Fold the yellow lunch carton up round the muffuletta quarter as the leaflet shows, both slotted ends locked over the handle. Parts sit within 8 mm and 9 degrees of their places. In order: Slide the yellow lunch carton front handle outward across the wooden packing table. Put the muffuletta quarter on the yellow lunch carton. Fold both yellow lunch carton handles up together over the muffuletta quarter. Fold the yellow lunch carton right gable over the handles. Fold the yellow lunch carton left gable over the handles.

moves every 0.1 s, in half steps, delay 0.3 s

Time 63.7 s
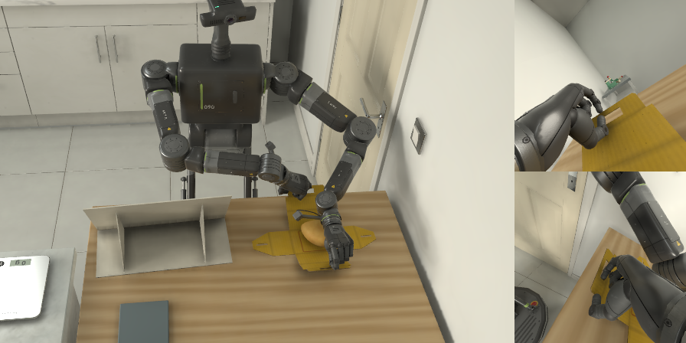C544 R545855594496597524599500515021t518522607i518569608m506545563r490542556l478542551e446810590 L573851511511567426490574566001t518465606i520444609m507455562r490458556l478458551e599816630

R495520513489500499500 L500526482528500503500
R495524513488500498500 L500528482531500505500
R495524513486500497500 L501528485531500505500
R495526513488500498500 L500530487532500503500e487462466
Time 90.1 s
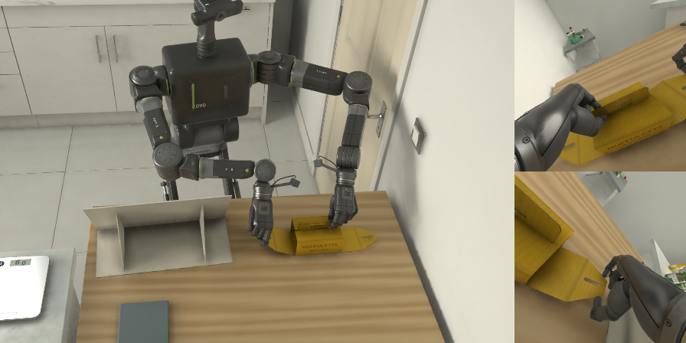C544 R517857547482598498512500401026t514519607i516575607m506544565r490541558l479540552e442812582 L573850555476596484485513598000t517457621i516446624m506455563r490457556l478459551e598792662

R490516502502498492500t503505499i501495499m500500501r500501500l500500501e480500491 Li508536476
R482528500501500489500t503504499i501496499m500500502r500500501
R482530500502500488500m500499503r500500502l501500502
R484532501501500489500
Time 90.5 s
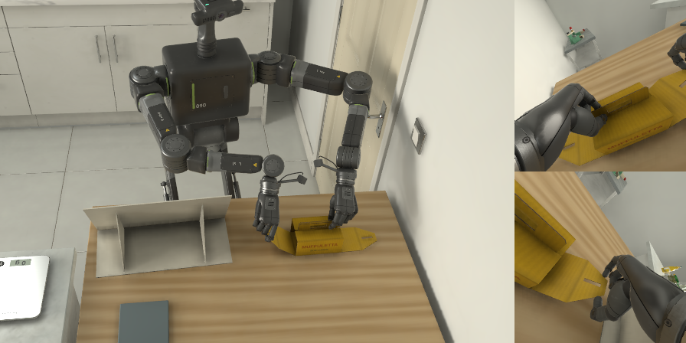C544 R519854547478598497512500401026t514519607i516575607m506545563r490542557l478541551e448804583 L573850555476596484485513598000t517457621i516446624m506455563r490457556l478459551e597792662

R486530501501500489500
R490524502502500492500i500496499m500500502r500500501l500499501
R494516503501500494500
R496508503500500496500
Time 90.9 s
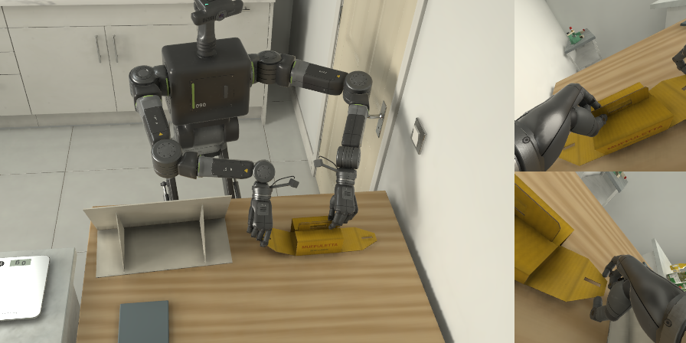C544 R516860547485599498512500401026t514519607i516575607m506544566r490542559l479541553e441808581 L573850555476596484485513598000t517457621i516446624m506455563r490457556l478459551e597791662

hold
hold
hold
Rt501502500i500498500 Lt501474486i508536475
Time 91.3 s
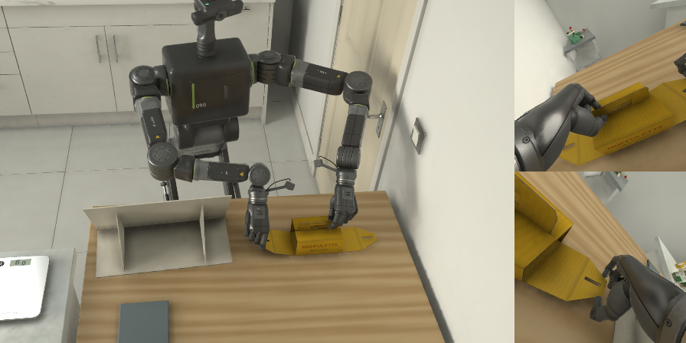C544 R515863547489599498512500401026t515519607i516575607m506544568r490542560l479540554e438811580 L573850555476596484485513598000t517457621i516446624m506455563r490457556l478459551e598791662

Rt500499500i500499500
Rt499499500i500501500
Rt499498500i500502500
Rt500498501i500503500
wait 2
Rm500500502r500499502l500500501
R496500503493498496500t501499499m500500504r500500502l500500503
R494504503479498489500m500500504r500500502
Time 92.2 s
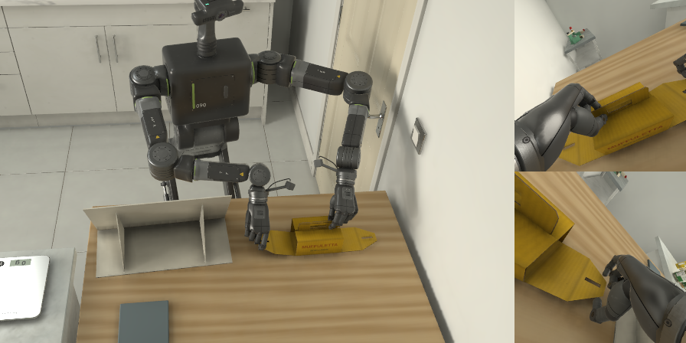C544 R515863547489599499512500401030t514516608i516578607m506544568r490542560l479540554e438811581 L573850555476596484485513598000t517457621i517446624m506455563r490457556l478459551e597791662

R493510505468496483500m500500503r500500502l500500503
R494512503465496481500m500500502
R495514502465496484500m500500502r500500502e480518499
R496516500466498487500r500500502l501500501e490516502
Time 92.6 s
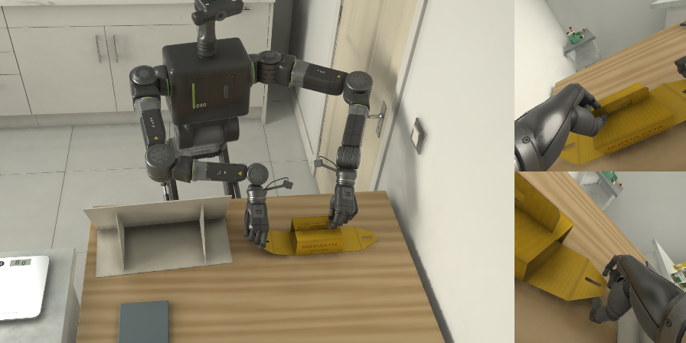C544 R515864547494599490512490401030t515516607i516578607m506544572r490541562l478540557e436812580 L573850555476596484485513598000t517457621i517446624m506455563r490457556l478459551e597791662

R498512492473498490500
R499504484485500494500r500499501 Lt501474487i509537474
R501494478r500499501l500499501
R502484479t501500500
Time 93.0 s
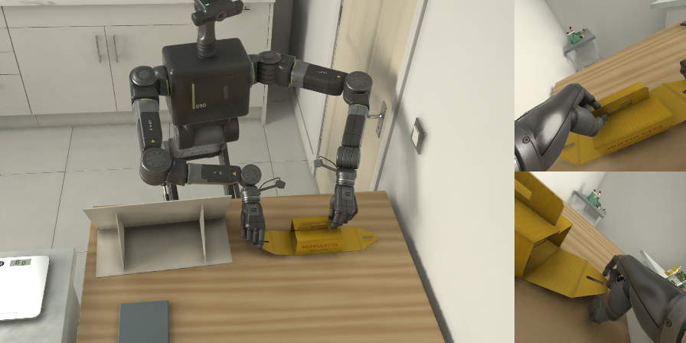C544 R515867546503595469513469406030t515516607i516578607m506544574r490541564l478540558e431816580 L573850555476596484485513598000t517457621i517446624m506455563r490457556l478459551e598792662

R506468485502498496500
R510452494501496489500
R515442501503494486500
R520442504504494484500e495474493
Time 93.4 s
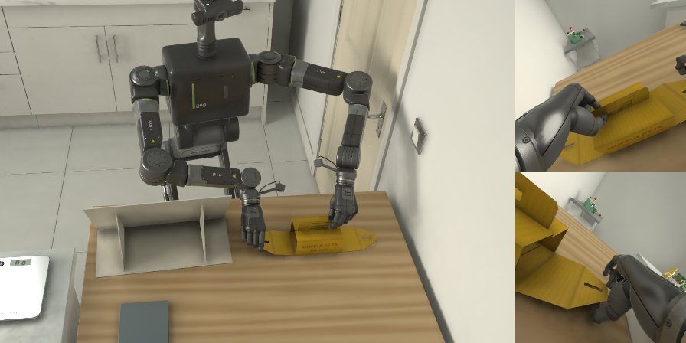C544 R516866542506593463512462408031t516515607i516578607m506544574r491540566l479539560e431816580 L573850555476596484485513598000t517458622i516446624m506455563r490457556l478459551e598792662

R527446505510494485500
R532450503517492484500
R538456504524492481500
R543460505524492476500
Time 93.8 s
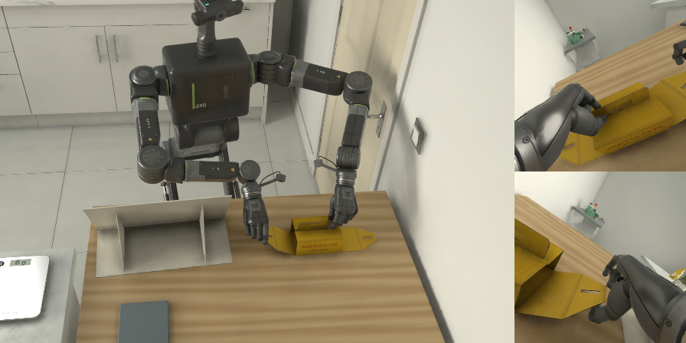C544 R520855542516593466512464408031t516515607i516578607m506544574r491540566l479539560e430813579 L573850555476596484485513598000t517458622i516446624m506455563r490457556l478459551e598792662

R545466506524494476500t499500500
R545474506522494475500
R546480506523494474500
R546486506522496471500e515508506
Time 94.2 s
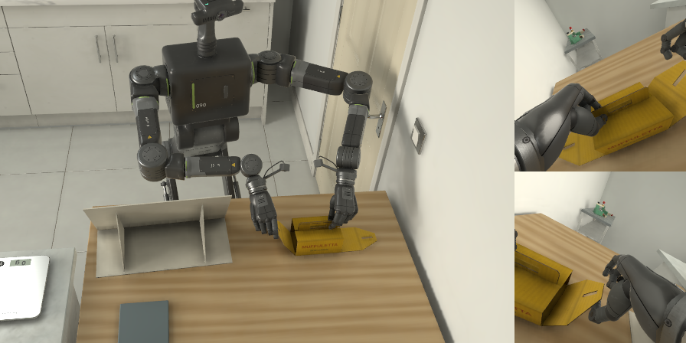C544 R527848543528594479513475404031t516515607i516578607m506544574r491540566l479539560e431810578 L573850555476596484485513598000t517458622i516446624m506455563r490457556l478459551e597791662

R540490505519496476500 Lt500475487
R529492504513498484500t501500500
R516496504506500492500
R507496504
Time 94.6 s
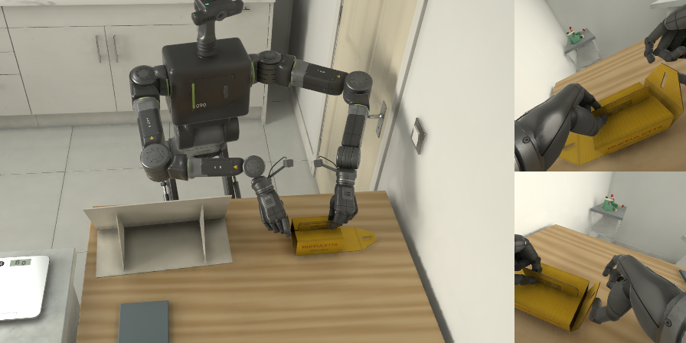C544 R539844545546589496513489401031t515515607i516578607m506544574r491540566l479539560e434811579 L573850555476596484485513598000t517458622i516446624m506455563r490457556l478459551e597791662

hold
hold
hold
R504498502 L495502504492502498500
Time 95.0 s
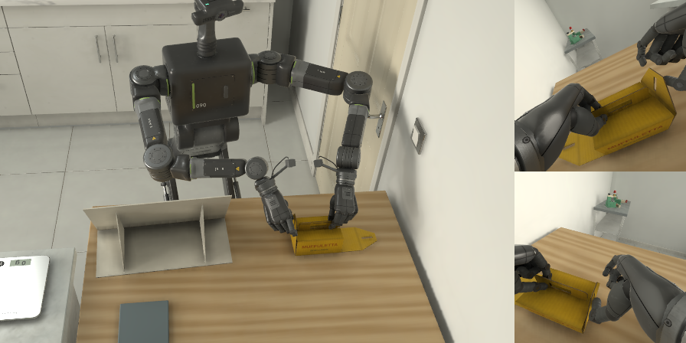C544 R543843545551586501513493401031t516515607i516578607m506544574r491540566l479539560e436812580 L573850555476596484485513598000t517458622i516446624m506455563r490457556l478459551e597791662

R512498504 L495500504486502497500
R518496505 L495500504488500498500
R520496504 Li509538473
R519498503
R514500503
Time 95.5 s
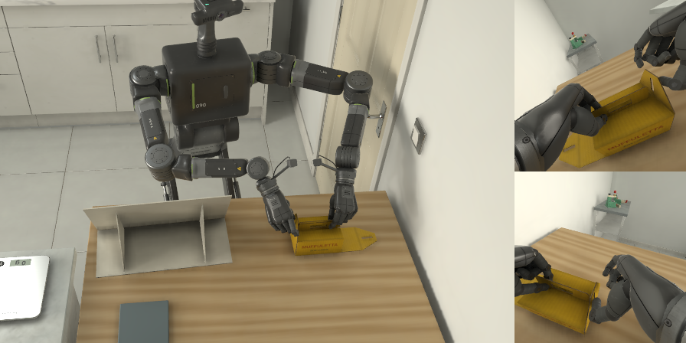C544 R544843546551586500513493401031t516515607i516578607m506544574r491540566l479539560e437812581 L573849555477595478486519597000t517458622i516446624m506455563r490457556l478459551e598792664

R510500503
R508500502
R506500501
R505500503
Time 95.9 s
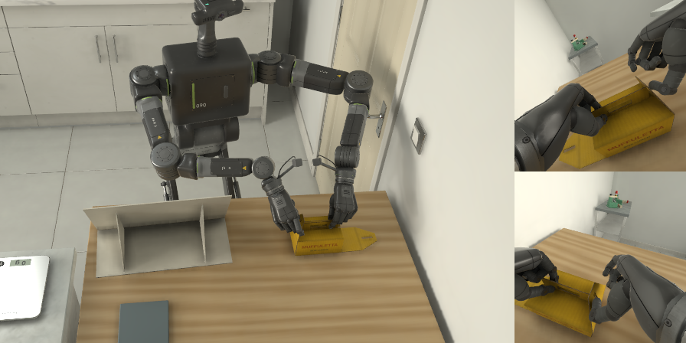C544 R548843546551586500513493401030t515516607i516578607m506544574r491540566l479539560e441811582 L573849555477595477485520597000t517458622i516446624m506455563r490457556l478459551e598792664

hold
hold
hold
R502500501
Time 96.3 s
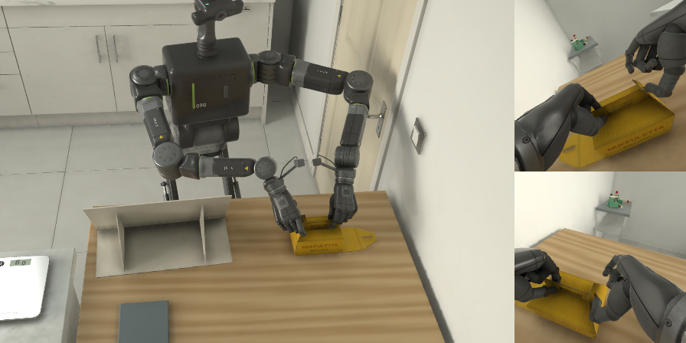C544 R549843546551586500513493401030t515516607i516578607m506544574r491540566l479539560e443812582 L573849555477595477485520597000t517458622i516446624m506455563r490457556l478459551e598792664

R506502501
R508504502e512492502
R508504502e509486500
R507502504t502499500e509484500
R505502503e509486500
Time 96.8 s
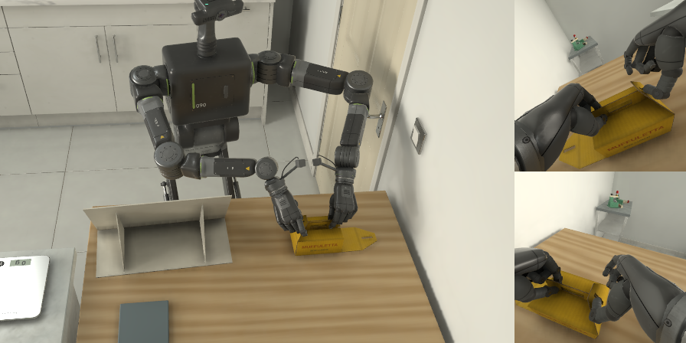C544 R550844546551586500513493401030t515516607i516578607m506544574r491540566l479539560e444812583 L573849555477595477485520597000t517458622i516446624m506455563r490457556l478459551e598792664

hold
hold
hold
R499498502 Lt500481491i507531481
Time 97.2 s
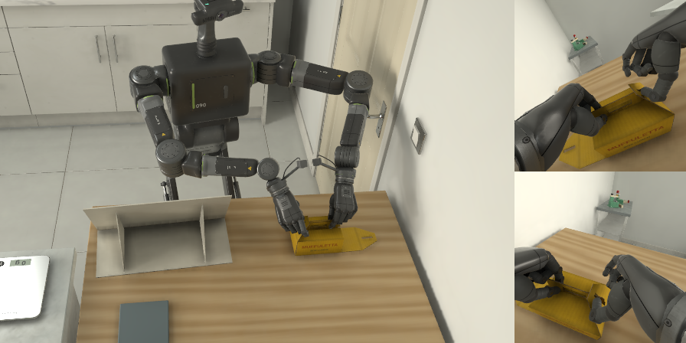C544 R551845547551586500513493401030t515516607i516578607m506544574r491540566l479539560e445809583 L573849555477595477485520597000t517458622i516446624m506455563r490457556l478459551e598792664

R497498501 Lt500493498i502511496
L495500502t500501500i500499500
L495498502i500499500
L496488500t500502500i500499500
L497478501t500503500i500499499
L497466501t500507501i499495500m500500502r500501501l500501501
L498466504t499514502i499488501m500499504r500500503l501501504
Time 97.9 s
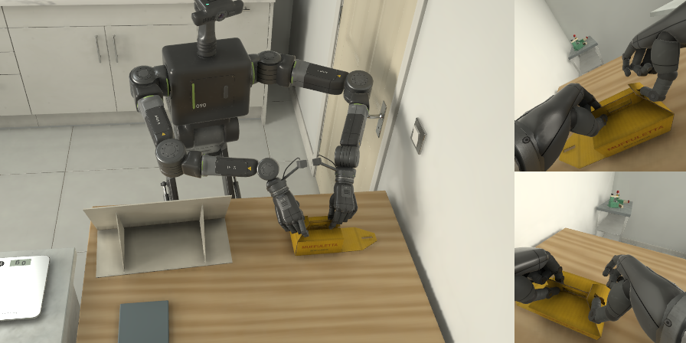C544 R551845546551586500513493401031t516515607i516578607m506544574r491540566l479539560e445808582 L573849555477595477485520597000t517458622i516444625m506455563r490457556l478459551e598792664

L496474503i499490501m500500505r500501504l501501503
Lt499508501m500502507r500503505l501502503
Rt499500500 Li500498500m500501506r500502505l500501504
Lt499502500m500500502r500501505
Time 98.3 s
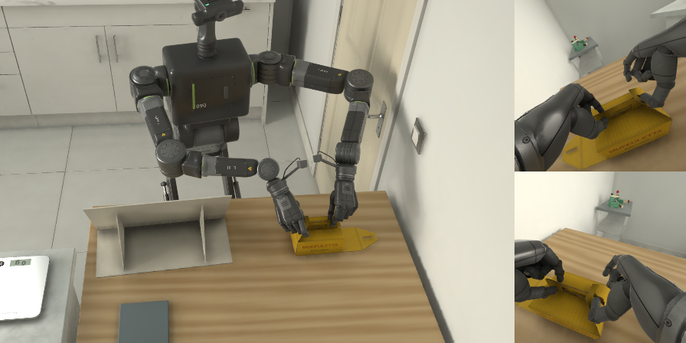C544 R552845546551586500513493401031t517515607i516578607m506544574r491540566l479539560e445808582 L573845555477595477485520597002t517464622i516440624m506455564r490457557l478459552e599791665

Lt499501501m500500502l500499503
Rt499500500 Lr500500502l501500502
hold
Lm500500502
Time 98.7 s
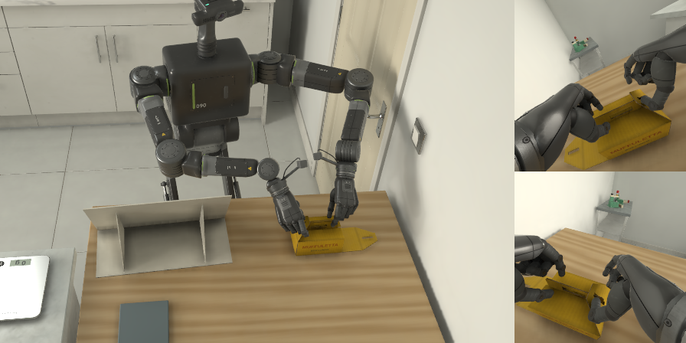C544 R552845546551586500513493401031t517515607i516578607m506544574r491540566l479539560e445808582 L573843555477595477485520597016t516475624i515431625m507456572r490460564l478461558e599791665

L497498501
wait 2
Lt500501500i499498501
Lt500509501i499489502
L496498503t500522501i499477501
Lt500531499i500472498
Lt500527497i501476496
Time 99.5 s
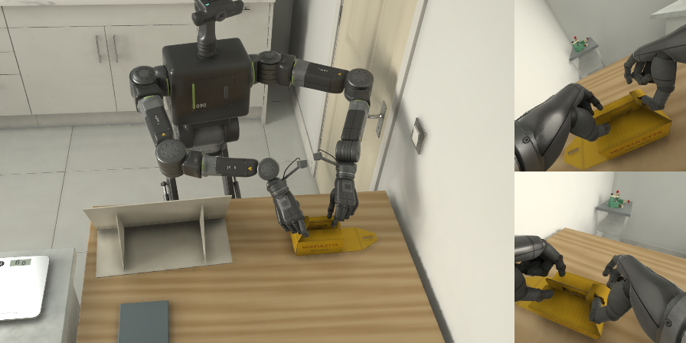C544 R552845546551586500513493401031t516515607i516578607m506544574r491540566l479539560e445808582 L573843555477595477485520597017t515475625i515431625m507457575r490460566l479461559e599791665

hold
hold
hold
hold
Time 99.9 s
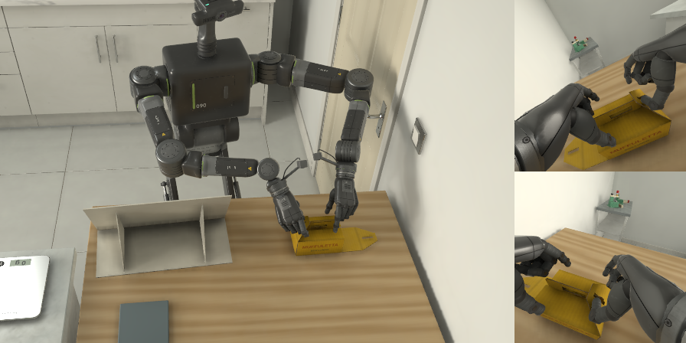C544 R552845546551586500513493401031t516515607i516578607m506544574r491540566l479539560e445808582 L573843555477595477485520597056t515501625i514404626m507457575r490460566l479461559e599791665

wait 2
L523496503508500498500t500491501i500510502
L547496505515500492500t500486501i500516501
L563494504521500491500t500486499i500516495e494484481
L562496503521500491500t500488493i500513489e492482480
